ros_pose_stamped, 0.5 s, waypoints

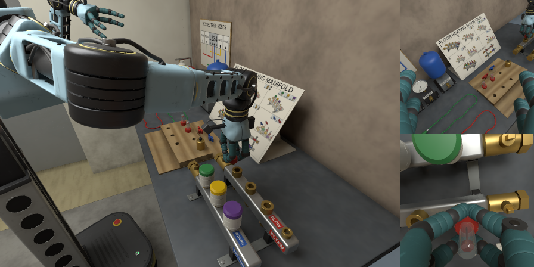R 402 -488 132, 0 1 -100, 46 89 1, 0, tips 20 -4 130, 19 6 132, -19 4 130, -19 -6 130. L 398 155 449, 54 -72 -44, -84 -49 -24, 112, tips 19 66 131, 19 -66 131, -19 -66 131, -19 66 131. Base. Camera 24 -773 514, 56 63 -54, 73 -68 -4
right_pose: {position: {x: 0.4021, y: -0.4882, z: 0.1316}, orientation: {x: -0.237, y: -0.972, z: -0.004, w: 0.002}}
right_gripper: {position: 0.0000}
right_thumb: {thumb_x: 0.0198, thumb_y: -0.0037, thumb_z: 0.1302}
right_index: {index_x: 0.0186, index_y: 0.0058, index_z: 0.1315}
right_middle: {middle_x: -0.0186, middle_y: 0.0041, middle_z: 0.1297}
right_ring: {ring_x: -0.0186, ring_y: -0.0058, ring_z: 0.1297}
left_pose: {position: {x: 0.3980, y: 0.1546, z: 0.4489}, orientation: {x: 0.702, y: -0.475, z: 0.503, w: 0.172}}
left_gripper: {position: 0.1117}
left_thumb: {thumb_x: 0.0186, thumb_y: 0.0661, thumb_z: 0.1310}
left_index: {index_x: 0.0186, index_y: -0.0662, index_z: 0.1310}
left_middle: {middle_x: -0.0186, middle_y: -0.0662, middle_z: 0.1310}
left_ring: {ring_x: -0.0186, ring_y: 0.0661, ring_z: 0.1310}
base: {forward: 0.0000, left: 0.0000, turn_left: 0.000}

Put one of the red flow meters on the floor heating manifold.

right_pose: {position: {x: 0.3671, y: -0.6039, z: 0.1384}, orientation: {x: 0.287, y: -0.958, z: 0.000, w: 0.002}}
right_gripper: {position: 0.0002}
right_thumb: {thumb_x: 0.0190, thumb_y: 0.0209, thumb_z: 0.1138}
right_index: {index_x: 0.0186, index_y: -0.0311, index_z: 0.1024}
right_middle: {middle_x: -0.0186, middle_y: -0.0273, middle_z: 0.1044}
right_ring: {ring_x: -0.0186, ring_y: 0.0277, ring_z: 0.1045}
left_pose: {position: {x: 0.3981, y: 0.1545, z: 0.4489}, orientation: {x: 0.702, y: -0.475, z: 0.503, w: 0.171}}
